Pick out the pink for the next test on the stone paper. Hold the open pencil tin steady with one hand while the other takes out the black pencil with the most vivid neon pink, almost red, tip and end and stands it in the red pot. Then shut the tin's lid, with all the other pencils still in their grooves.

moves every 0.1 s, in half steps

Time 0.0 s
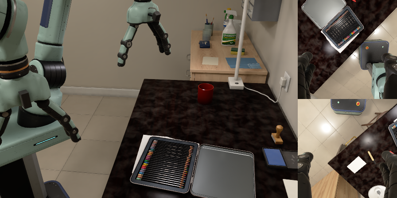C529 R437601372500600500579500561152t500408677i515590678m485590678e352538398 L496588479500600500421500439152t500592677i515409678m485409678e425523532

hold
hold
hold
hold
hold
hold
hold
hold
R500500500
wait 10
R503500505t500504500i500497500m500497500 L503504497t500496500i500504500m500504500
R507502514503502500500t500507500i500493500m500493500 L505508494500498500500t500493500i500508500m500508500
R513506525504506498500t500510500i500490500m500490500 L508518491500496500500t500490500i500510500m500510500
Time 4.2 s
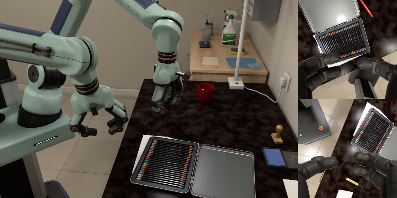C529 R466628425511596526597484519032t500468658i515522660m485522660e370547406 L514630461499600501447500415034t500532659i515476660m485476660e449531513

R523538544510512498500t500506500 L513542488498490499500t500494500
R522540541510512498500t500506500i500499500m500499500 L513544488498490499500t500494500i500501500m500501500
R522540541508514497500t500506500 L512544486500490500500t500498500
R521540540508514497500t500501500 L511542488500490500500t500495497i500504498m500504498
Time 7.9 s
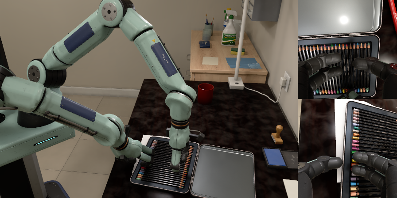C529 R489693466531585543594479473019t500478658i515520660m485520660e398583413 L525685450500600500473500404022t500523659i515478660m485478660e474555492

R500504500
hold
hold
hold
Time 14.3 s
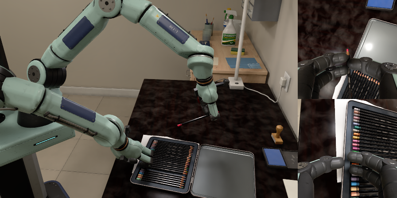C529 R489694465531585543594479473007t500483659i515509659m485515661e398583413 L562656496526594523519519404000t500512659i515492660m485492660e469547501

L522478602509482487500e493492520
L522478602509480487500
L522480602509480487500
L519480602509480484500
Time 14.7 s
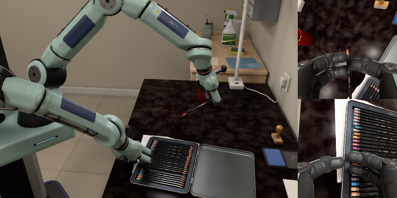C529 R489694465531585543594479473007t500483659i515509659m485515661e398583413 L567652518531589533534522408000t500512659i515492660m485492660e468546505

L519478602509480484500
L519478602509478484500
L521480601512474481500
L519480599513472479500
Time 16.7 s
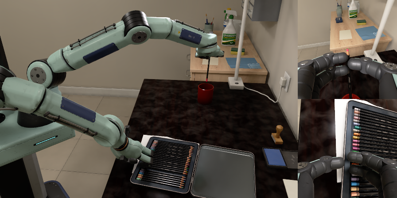C529 R489694465531585543594479473007t500483659i515509659m485515661e398583413 L579637609523550583596501473000t500512659i515492660m485492660e488574512

hold
hold
hold
hold
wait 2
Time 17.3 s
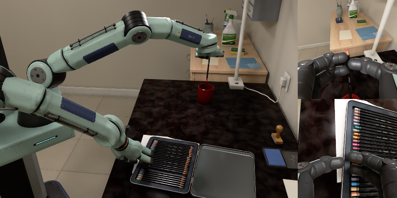C529 R489694465531585543594479473007t500483659i515509659m485515661e398583413 L579637609523550584596501473000t500512659i515492660m485492660e488574512

L498510499
L497524497
L495544493e512528474
L495558490500500497500e519544458
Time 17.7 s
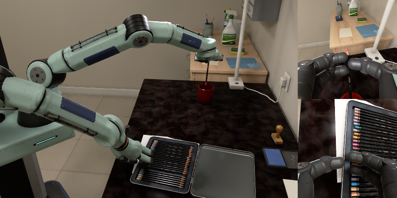C529 R489694466531585543594479473007t500483659i515509659m485515661e398583413 L578642609523550583596501473000t500512659i515492660m485492660e490576510

L495566488e520556451
L493568486e518560455
L495566485e514556459
L495560485e512552465
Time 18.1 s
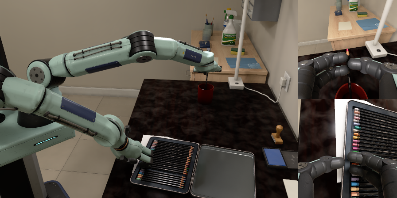C529 R489694465531585543594479473007t500483659i515509659m485515661e398583413 L577657606523550583596499473000t500512659i515492660m485492660e493588501

L496550486e508544473
Ri500499500m500496498 L496540489e505532483
L497526492e503522487
L497514495t500490494i500508495m500509494e502516489
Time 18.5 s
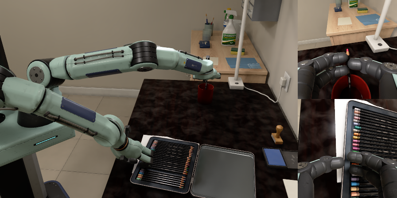C529 R489694466531585543594479473006t500483659i515508659m485515661e398583413 L576666604523550583596499473000t500512659i515492660m485492660e495596496

L500506497t500497498i500503498m500503498
Lt500501500i500499500m500499500
hold
Lt500501500i500499500m500499500
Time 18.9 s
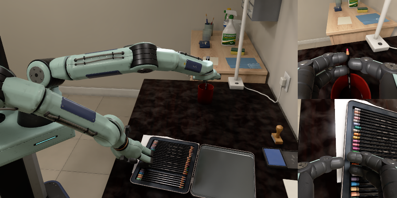C529 R489694466531585543594479473006t500483659i515508659m485515661e398583413 L576666604523550583596499473000t500513659i515491661m485491661e495597496

Lt500502500i500499500m500498500
Lt500504500i500497500m500497500
Lt500506500i500492500m500492500
Lt500508500i500490500m500490500
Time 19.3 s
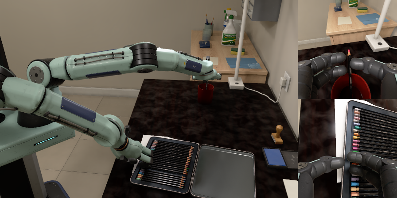C529 R489694465531585543594479473006t500483659i515508659m485515661e398583413 L576666604523550583596499473010t500518659i515486661m485486660e495597496

Li500491500
hold
hold
hold
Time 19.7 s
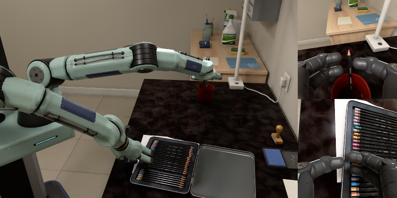C529 R489694465531585543594479473006t500483659i515508659m485515661e398583413 L576666604523550583596499473022t500523659i515479661m485480661e495597496

Lt500499500
hold
hold
hold
hold
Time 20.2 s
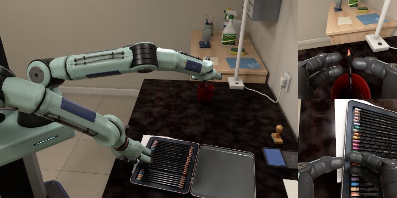C529 R489694465531585543594479473006t500483659i515508659m485515661e398583413 L576666604523550583596499473020t500522659i515479661m485480661e495597496

Rm500498499 L497496492
Rt500501500m500499500 L495490482e494496476
Rt500499500i500501500m500501500 L491478468e492494461
L489464458500500503500e485486450
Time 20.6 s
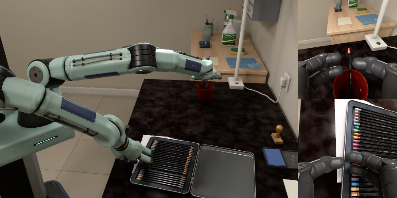C529 R489694466531585543594479473007t500482659i515508659m485515661e398583413 L575663599524550583596499473020t500522659i515479661m485479661e494596491

Rt500498500i500502500m500502500 L489438461e483474453
Rt500496500i500507501m500504500 L491416471e481464462
R500496500t500495500i500511501m500506500 L491410476499502502500e478450473
R500492500t500497500m500504500 L494420473498504506500e477440487
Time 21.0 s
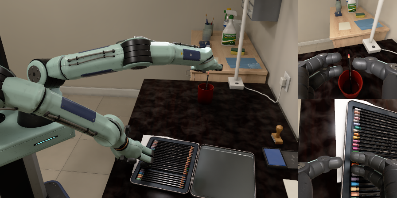C529 R489694465531585543594479473015t500479659i515514660m485519661e398583413 L573649593524551583596500472020t500522659i515479661m485479661e490588483

R500484500i500506500 L497454468492508515500
R497474500m500500499 L499490462487512523500
R490452505 L503514452486516528500
R482434505 L505520443485518529500
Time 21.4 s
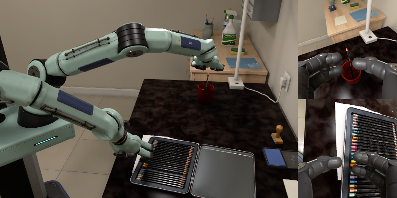C529 R487686466532584543594479473020t500478659i515520660m485520660e396579413 L573645583522561576591514462020t500522659i515479661m485479661e486577485

R470418495 L505522437483518528500
R459416480 L503522439483518528500
R449424458 L506520439485518526500e493474529
R441436443 L503520442483520525500e495476530
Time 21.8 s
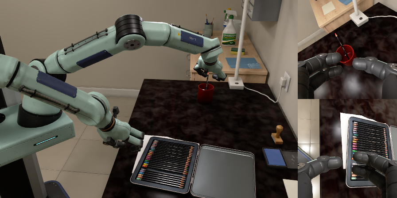C529 R480671462532584543594478472020t500478659i515520660m485520660e387564409 L574650571519572567582526450020t500522659i515479661m485479661e485571489

R438450432 L504518445482522524500
R437462426 L502518446480524523500
R443476423 L505516446482524521500
R448486425 L504518447482522521500
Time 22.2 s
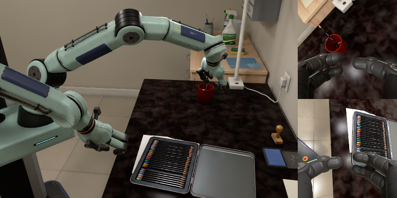C529 R466662445532584543594478472020t500478659i515520660m485520660e373554398 L575654558515584553566531431020t500522659i515479661m485479661e484568494

R458492439 L504518447482524521500
R469496451 L504518447482524521500
R478498467 L504518447480524520500
R487500478 L504520447480526517500
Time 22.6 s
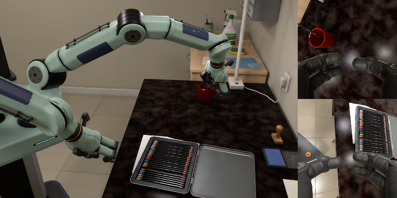C529 R459661436532584543594479473020t500478659i515520660m485520660e365553391 L575658546510592539547530417020t500522659i515479661m485479661e485569499

L504520447481528515500
L502518449480528514500
L504518447480526514500
L504518447480526514500
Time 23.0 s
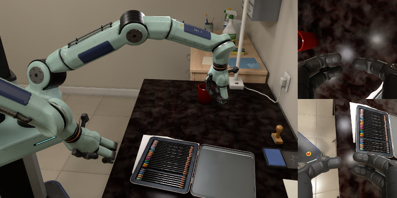C529 R459661435531585543594479473020t500478659i515520660m485520660e365553390 L576662536507596526529523407020t500522659i515479661m485479661e487571503

L502522446480528514500
L504520447478528513500
L504518447478528510500
L504518447476528509500
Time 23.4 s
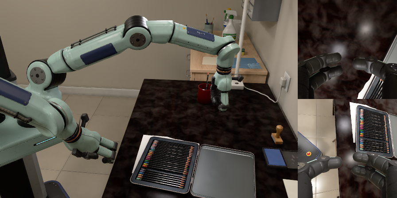C529 R459661435531585543594479473020t500478659i515520660m485520660e365553390 L577667522501600509505508400020t500522659i515479661m485479661e489576506

L502518446476528506500
L504518447476528506500
L504520447476528506500
L504522447479528506500
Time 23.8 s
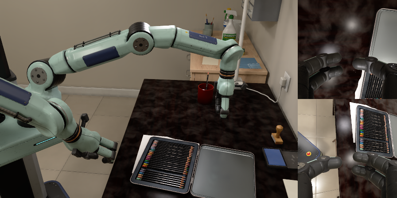C529 R459661435531585543594479473020t500478659i515520660m485520660e365553390 L577671511497600492484492402020t500522659i515479661m485479661e492583509

L503528442480524504500
L503534436483520504500
L503544436
L503552436497504500500
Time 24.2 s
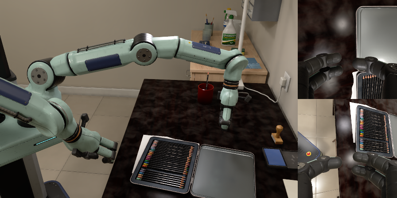C529 R459661435531585543594479473020t500478659i515520660m485520660e365553390 L578679497493598484473483405020t500522659i515479661m485479661e495593508

L502548443
L502540459
L504528474
L502518486
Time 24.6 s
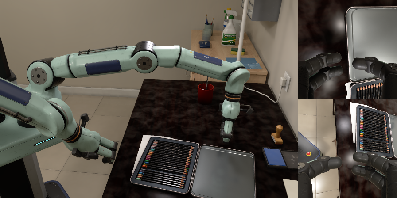C529 R459661435531585543594479473020t500478659i515520660m485520660e365553390 L578687489493598484473483405020t500522659i515479661m485479661e496599503

L501506493
hold
L500500500
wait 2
L498506499
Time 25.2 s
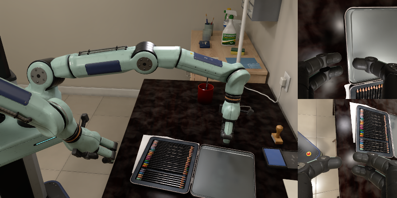C529 R459661435531585543594479473020t500478659i515520660m485520660e365553390 L578687489493598484473483405020t500522659i515479661m485479661e496600503

L500516497
L500526494
L501532496
L500532497
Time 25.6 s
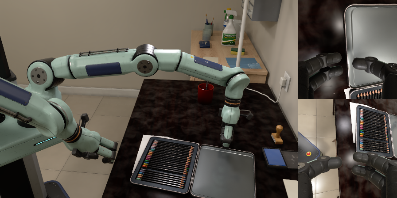C529 R459661435531585543594479473020t500478659i515520660m485520660e365553390 L578692488493598484473483405020t500522659i515479661m485479661e497603503

L498528499
L501520498
L501512498
hold
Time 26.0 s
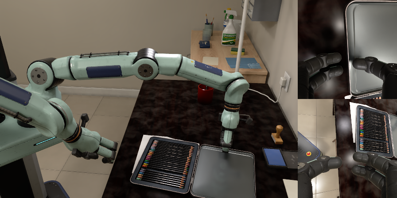C529 R459661435531585543594479473020t500478659i515520660m485520660e365553390 L578697488493598484473483405020t500522659i515479661m485479661e497606502

hold
L500500500
Lt500498500i500502500m500502500
Lt500495500i500505500m500506500
Li500505500
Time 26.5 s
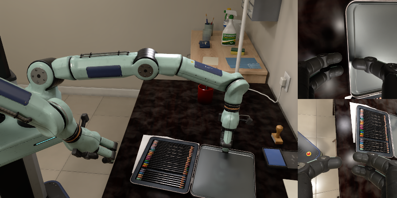C529 R459661435531585543594479473020t500478659i515520660m485520660e365553390 L578697488493598484473483405018t500521659i515480660m485480661e497606502

Lt500496500i500505500m500506500
Lt500496500i500505500m500506500
Li500505500m500506500
Lt500496500i500505500m500506500
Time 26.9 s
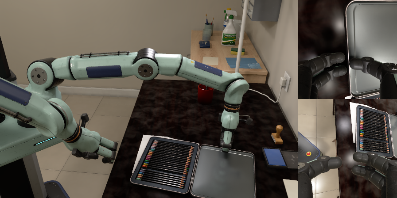C529 R459661435531585543594479473020t500478659i515520660m485520660e365553390 L578697488493598484473483405005t500515659i515487660m485489661e497606502

Lt500496499i500505499m500505499
Lt500500499i500501499m500501499
L499498502498500499500t500496497i500503498m500504497
L499494502497500495500t500492494i500506496m500507495
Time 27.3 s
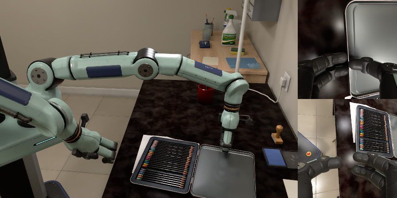C529 R459661435531585543594479473020t500478659i515520660m485520660e365553390 L578697488493598484473483405000t500514659i515490660m485491660e497605503

L500488500496500489500t500488492i500509495m500510494
L498482499496500483500t500491494i500507496
L497478500494500479500t500489494i500508496m500511495
L496474502493498475500
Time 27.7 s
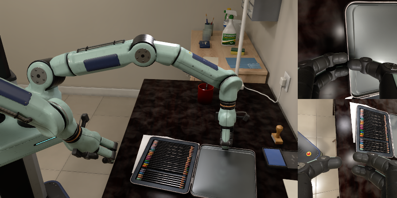C529 R459661435531585543594479473020t500478659i515520660m485520660e365553390 L578695488502598481471482406000t500512658i515492658m485492659e494590504

L493470502491500471500i500509495m500511494
L492468501491500468500t500488492i500509495m500512493
L489466504489500467500
L488468505489500467500
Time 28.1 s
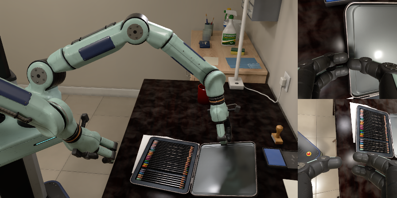C529 R459661435531585543594479473020t500478659i515520660m485520660e365553390 L577688488526593474467483407000t500512659i515493659m485493660e487572511

L486470507489500467500
L485472505491500468500
L485476505493500472500
L486482504493500478500
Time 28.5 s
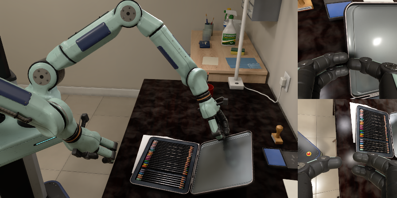C529 R459661435531585543594479473020t500478659i515520660m485520660e365553390 L575683489544584469464485408000t500512659i515493659m485493660e481563526

L489488504495500482500
L489488504493500483500
L489488504493500483500
L489488504495500482500
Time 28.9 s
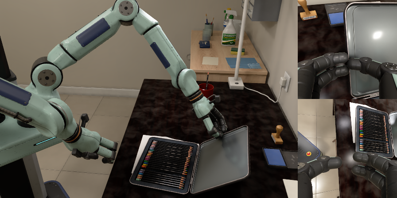C529 R459661435531585543594479473020t500478659i515520660m485520660e365553390 L573680489556575466462487408000t500512659i515493659m485493660e477565543

L489486504495502482500
R498500499 L489486504493502481500
L485486505491500476500e478548585
L481484507491500471500e475558589
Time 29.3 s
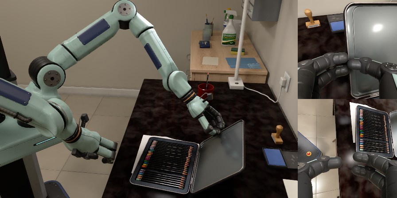C529 R459661435531585543594479473020t500478659i515520660m485520660e365553390 L570677490566565463460489409000t500512659i515493659m485493660e474573559

L475482504489502467500e471574594
L472482507489502464500e466590596
L471484506489502464500e465604592
L471486506489502464500e463614582
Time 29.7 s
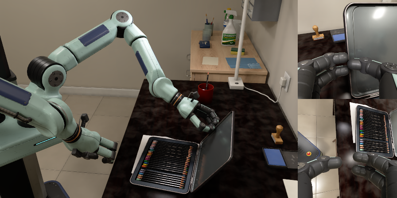C529 R459661435531585543594479473020t500478659i515520660m485520660e365553390 L565672492580545459458493410000t500512659i515493659m485493660e467589578

L469490508489500464500
R500500500 L469494508488500463500
L468494506488502463500
L466498508489502464500
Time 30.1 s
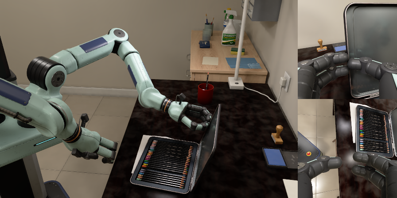C529 R459661435531585543594479473020t500478659i515520660m485520660e365553390 L559669494588519457456497410000t500512659i515493659m485493660e459613591

L466500508489502464500
L466502508488502465500
L469504508489500467500
L472504505491500468500
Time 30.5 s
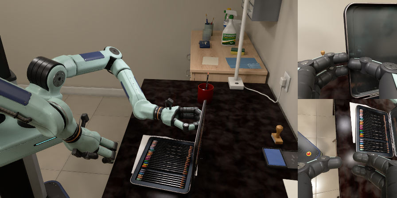C529 R459661435531585543594479473020t500478659i515520660m485520660e365553390 L553669495590497456456501410000t500512659i515493659m485493660e448638596

L478504504493502475500
L485502502493502483500
L490502502496500489500t500493496i500505497m500507497
Lt500499500i500501500m500501500
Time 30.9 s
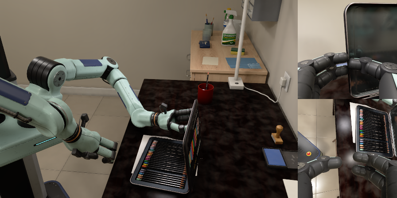C529 R459661435531585543594479473020t500478659i515520660m485520660e365553390 L549669496588481456456503410000t500512659i515493659m485493660e443649595

L498500499t500501500i500499500m500499500
hold
Lt500502500i500498500m500498500
Lt500502500i500498500m500498500
Lt500505500i500495500m500494500
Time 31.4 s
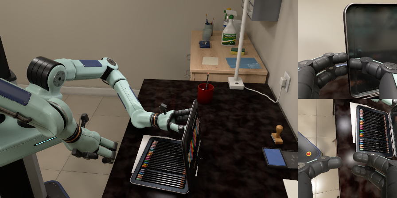C529 R459661435531585543594479473020t500478659i515520660m485520660e365553390 L549669496587479456456504410000t500514659i515492659m485491661e443649595

Lt500505500i500493501m500492500
Lt500503500
Li500496501
hold
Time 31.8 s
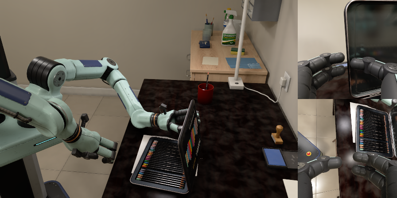C529 R459661435531585543594479473020t500478659i515520660m485520660e365553390 L549669496587479456456504410010t500518659i515486660m485484661e443649595

hold
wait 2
L497498500502504501500t500502500i500497500m500498499
L497496500506510502500t500506500i500494500m500494499
L496494499510520504500t500509500i500491500m500491500
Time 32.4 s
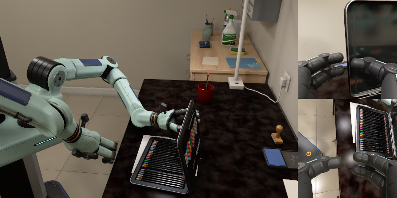C529 R459661435531585543594479473020t500478659i515520660m485520660e365553390 L549669496587480454454504411013t500519659i515483660m485483660e443646596

L494492498514526505500t500511501i500489500m500489500
L493490496517530505500t500511500i500488500m500489500
L493488496520532504500t500510501i500489500m500490500
L494490498521532500500i500493500
